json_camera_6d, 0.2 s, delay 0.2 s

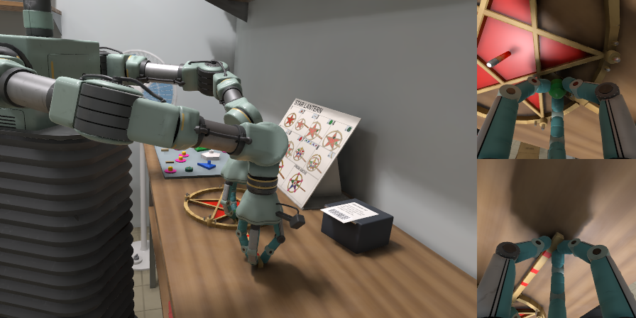R 36 203 750, -6 96 28, -96 2 -28, 7, tips 0 -17 146, 6 6 143, -6 6 143. L -3 136 937, -6 96 28, 98 11 -18, 17, tips 0 18 145, 12 -10 145, -15 -7 145. Base. Camera 418, 6 -96 -28
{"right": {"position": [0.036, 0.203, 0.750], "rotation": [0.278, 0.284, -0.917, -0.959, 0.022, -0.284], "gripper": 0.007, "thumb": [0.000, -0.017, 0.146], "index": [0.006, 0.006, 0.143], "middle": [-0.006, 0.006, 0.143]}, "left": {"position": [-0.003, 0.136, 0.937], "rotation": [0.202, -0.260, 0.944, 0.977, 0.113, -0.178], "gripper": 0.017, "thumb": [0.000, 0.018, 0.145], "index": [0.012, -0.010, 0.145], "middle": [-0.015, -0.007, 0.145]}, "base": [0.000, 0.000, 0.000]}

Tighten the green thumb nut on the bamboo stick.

{"right": {"position": [0.036, 0.203, 0.750], "rotation": [0.280, 0.285, -0.917, -0.958, 0.022, -0.286], "gripper": 0.000, "thumb": [0.000, -0.004, 0.140], "index": [0.000, -0.004, 0.138], "middle": [0.001, -0.001, 0.138]}, "left": {"position": [-0.003, 0.135, 0.936], "rotation": [0.211, -0.259, 0.943, 0.976, 0.116, -0.186], "gripper": 0.014, "thumb": [0.000, 0.018, 0.145], "index": [0.013, -0.010, 0.145], "middle": [-0.015, -0.007, 0.145]}, "base": [0.000, 0.000, 0.000]}
